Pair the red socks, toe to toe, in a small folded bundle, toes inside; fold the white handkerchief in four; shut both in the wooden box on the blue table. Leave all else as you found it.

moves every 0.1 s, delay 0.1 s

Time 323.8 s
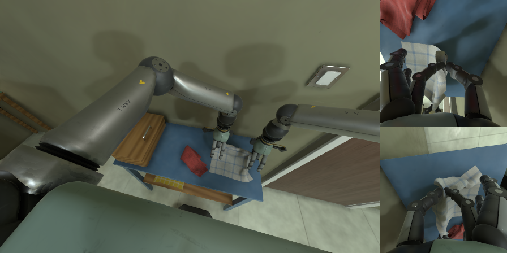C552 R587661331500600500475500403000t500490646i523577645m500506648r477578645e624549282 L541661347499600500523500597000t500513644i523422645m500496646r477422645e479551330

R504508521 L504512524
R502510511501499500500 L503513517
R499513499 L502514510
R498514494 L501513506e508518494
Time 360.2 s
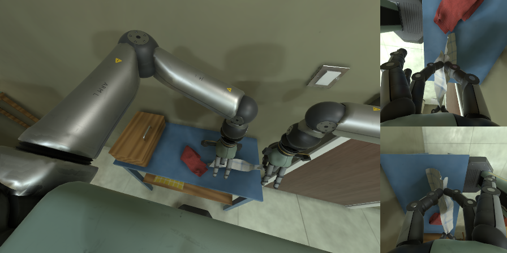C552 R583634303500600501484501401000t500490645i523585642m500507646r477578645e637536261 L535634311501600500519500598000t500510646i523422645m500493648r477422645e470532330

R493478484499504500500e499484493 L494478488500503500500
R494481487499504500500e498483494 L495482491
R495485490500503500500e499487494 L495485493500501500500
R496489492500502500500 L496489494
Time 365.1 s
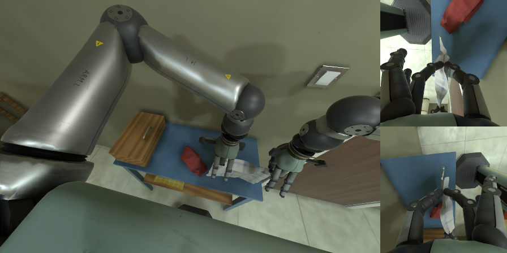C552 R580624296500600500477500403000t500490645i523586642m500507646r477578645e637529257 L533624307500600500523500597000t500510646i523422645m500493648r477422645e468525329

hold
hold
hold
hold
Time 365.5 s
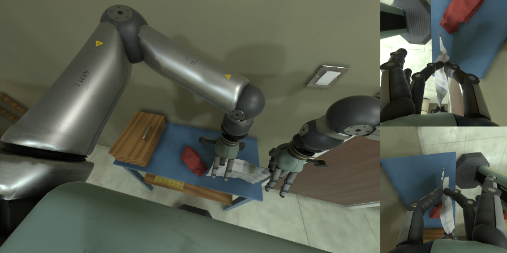C552 R580624296500600500477500403000t500490645i523586642m500507646r477578645e637529257 L533624307500600500523500597000t500510646i523422645m500493648r477422645e468525329

hold
hold
hold
hold
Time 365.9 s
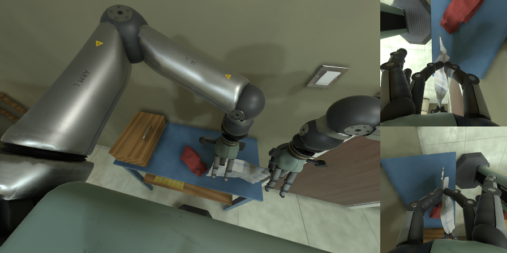C552 R580624296500600500477500403000t500490645i523586642m500507646r477578645e637529257 L533624307500600500523500597000t500510646i523422645m500493648r477422645e468525329

hold
hold
hold
hold
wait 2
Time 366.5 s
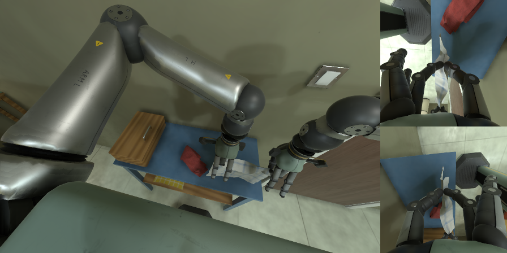C552 R580624296500600500477500403000t500490645i523586642m500507646r477578645e637529257 L533624307500600500523500597000t500510646i523422645m500493648r477422645e468525329

hold
hold
hold
hold
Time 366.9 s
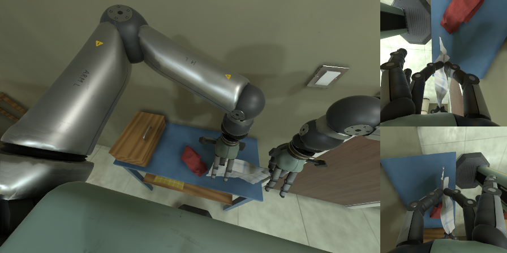C552 R580624296500600500477500403000t500490645i523586642m500507646r477578645e637529257 L533624307500600500523500597000t500510646i523422645m500493648r477422645e468525329

hold
hold
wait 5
R501508501 L502508501
R505517504 L505516503
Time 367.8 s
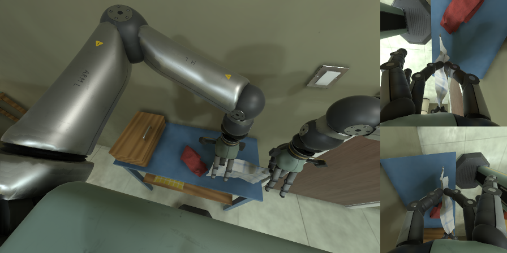C552 R580624296500600500477500403000t500490645i523587642m500507646r477578645e637530257 L533625307500600500523499597000t500510646i523422645m500493648r477422645e469526329

R506521507 L506520507
R505521510 L505521511500500500500
R504521514 L504521514
R504520517 L503521517
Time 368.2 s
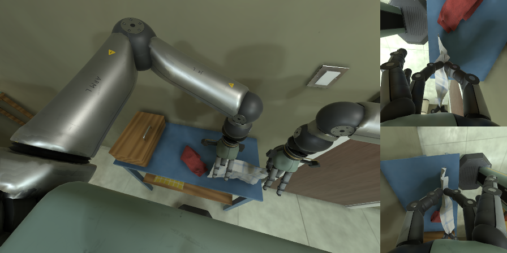C552 R583634300500600499477499403000t500490645i523587642m500507646r477578645e636535260 L536634311500600500523500597000t500510646i523422645m500493648r477422645e471532330

R504520519 L503521520
R504520522e493508517 L504521522
R505520525e491507518 L505520525
R506520526e491508518 L506520526
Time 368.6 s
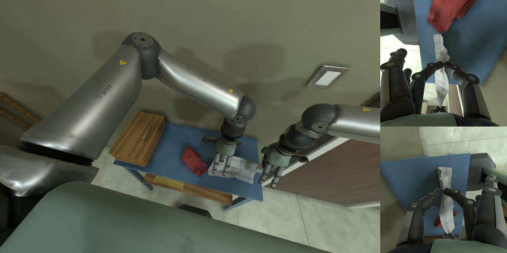C552 R585643309500600499477499403000t500490645i523587642m500507646r477578645e634538267 L538643320500600500523500597000t500510646i523422645m500493648r477422645e473538331

R506520526 L505520526
R505519526 L505519526
R505519526 L505520526
R506519525 L505520525
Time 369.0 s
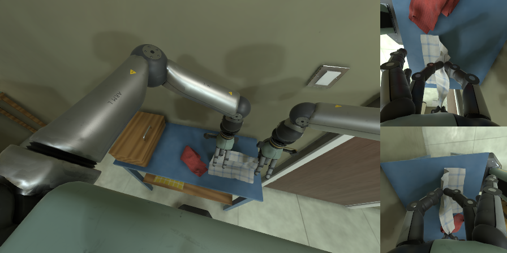C552 R588652321500600499477499403000t500490645i523587642m500507646r477578645e630543275 L541652332500600500523500597000t500510646i523422645m500493648r477422645e476544331

R505519524 L505519524
R505519523 L505519523
R504519522 L505519522
R504520521 L504520522
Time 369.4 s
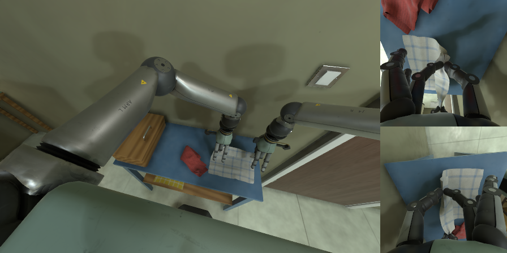C552 R591661332500600499477499403000t500490645i523587642m500507646r477578645e625548281 L544661342500600500523500597000t500510646i523422645m500493648r477422645e481551329

R504519520 L504519520
R504518519 L504519519e513523492
R504517518 L503518517e512528492
R503517516 L502518516e513528490
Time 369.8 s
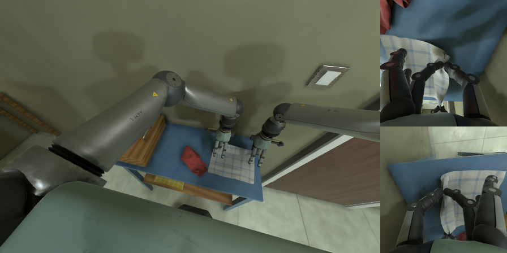C552 R593670341500600499477499403000t500490645i523587642m500507646r477578645e619554287 L546670351500600500523500597000t500510646i523422645m500493648r477422645e486561326

R503516514 L502517514e515525488
R503515512 L502515512e516523486
R501508507 L501509507
R499502502
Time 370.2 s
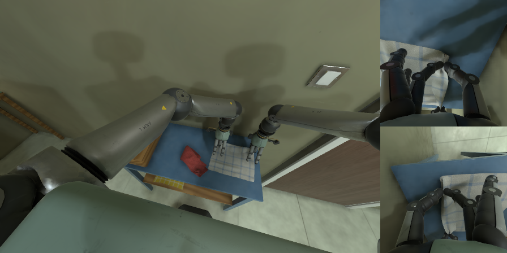C552 R594677347500600499477499403000t500490645i523587642m500507646r477578645e614559291 L547677357500600500523500597000t500510646i523422645m500493648r477422645e491569322

hold
hold
hold
hold
